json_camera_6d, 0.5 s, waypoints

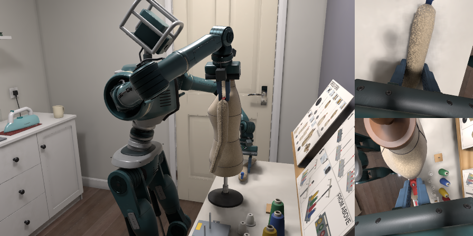R 161 -72 1022, 12 88 47, 95 4 -30, 14. L 325 252 1441, -8 99 -6, -95 -6 31, 33. Base. Camera 1437, -2 -97 -26
{"right": {"position": [0.161, -0.072, 1.022], "rotation": [0.285, -0.478, 0.831, 0.952, 0.037, -0.305], "gripper": 0.014}, "left": {"position": [0.325, 0.252, 1.441], "rotation": [-0.301, -0.086, -0.950, -0.950, -0.059, 0.307], "gripper": 0.033}, "base": [0.000, 0.000, 0.000]}

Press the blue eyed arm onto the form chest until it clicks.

{"right": {"position": [0.162, -0.057, 1.027], "rotation": [0.285, -0.472, 0.834, 0.953, 0.042, -0.301], "gripper": 0.000}, "left": {"position": [0.324, 0.254, 1.442], "rotation": [-0.299, -0.086, -0.950, -0.950, -0.067, 0.305], "gripper": 0.024}, "base": [0.000, 0.000, 0.000]}
